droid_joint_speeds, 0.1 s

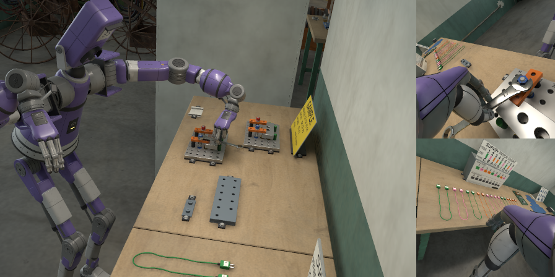R joints 137 93 -70 124 -97 101 -132, 375 -406 319, 0 0 -100, 92 -38 0, 96, tips 15 -12 123, 21 106 124, 4 106 125, -13 107 122. L joints 119 48 -110 46 142 -85 -100, 554 346 86, -3 -2 -100, 0 100 -2, 13, tips 15 -32 124, 23 -61 125, 6 -60 124, -11 -43 55. Torso joints 427. Base. Camera 1193 -1091 954, -38 79 -48, 88 47 7

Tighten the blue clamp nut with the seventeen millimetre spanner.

[0.00, 0.00, 0.00, 0.00, 0.00, 0.00, 0.00, 0.00, 0.000, 0.000, 0.000, 0.000, 0.000, 0.000, 0.000, 0.000, 0.000, 0.000, 0.000, 0.000, -0.08, -0.34, 0.06, -0.36, -0.10, -0.44, -0.45, 1.00, 0.000, 0.000, 0.000, 0.000, 0.000, 0.000, 0.000, 0.000, 0.000, 0.000, 0.000, 0.000, 0.000, 0.000, 0.000, 0.00]
